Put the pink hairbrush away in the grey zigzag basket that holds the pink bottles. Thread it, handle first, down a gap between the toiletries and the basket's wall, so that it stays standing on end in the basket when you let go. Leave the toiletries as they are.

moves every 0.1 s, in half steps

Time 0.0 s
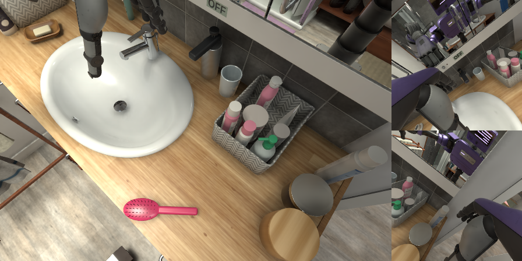C563 R600595257500600500565500576168t526482716i537682718m507683719r478684713l451681680e590580124 L462592354500600500435500424168t526519716i537317718m507317719r478316713l451319680e338585312

R498498496 L498498498
R498498498
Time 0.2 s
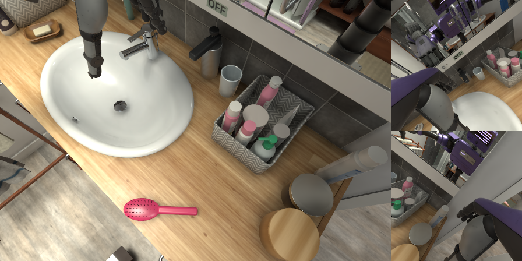C563 R600595257500600500565500576168t526482716i537682718m507683719r478684713l451681680e590580124 L462592354500600500435500424168t526519716i537317718m507317719r478316713l451319680e338585312

Li502500500m501500500r500518502l500504502
Li503500500m502500500r501572489l503539511
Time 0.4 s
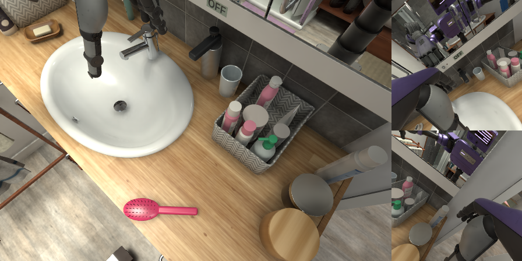C563 R600595257500600500565500576168t526482716i537682718m507683719r478684713l451681680e590580124 L462592354500600500435500424168t526519716i537318718m507317719r478320713l451320681e338585312

Li504500500m503500500r503603448l510593492
Lm503500500r504588407l513606444
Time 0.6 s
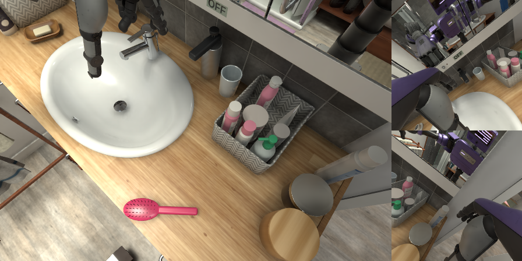C563 R600595257500600500565500576168t526482716i537682718m507683719r478684713l451681680e590580124 L462592354499600500435500424168t526519716i540318718m509317719r478390699l455365691e338585312

Lr503540419l507565419
Lr502507457l503519435
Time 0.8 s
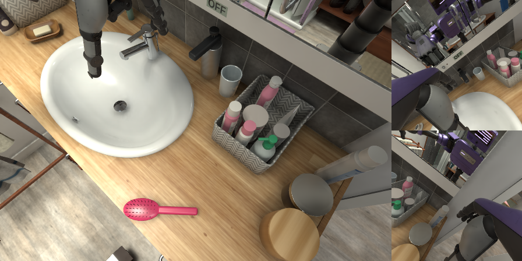C563 R600595257500600500565500576168t526482716i537682718m507683719r478684713l451681680e590580124 L462592354499600500435500424168t526519716i541318718m511317719r482430622l462433620e338585312

Ll500499477
Lt500499500i500502501m500501500r501500496l501500491
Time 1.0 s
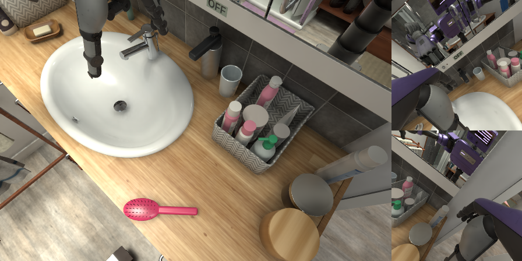C563 R600595257500600500565500576168t526482716i537682718m507683719r478684713l451681680e590580124 L462592354499600500435500424168t526519716i541318718m511317719r483430618l462433609e338585312

L498500492500504500500t500491502i500512501m500509500
L499502484502510500500t500486502i500515501m500512500l501499496
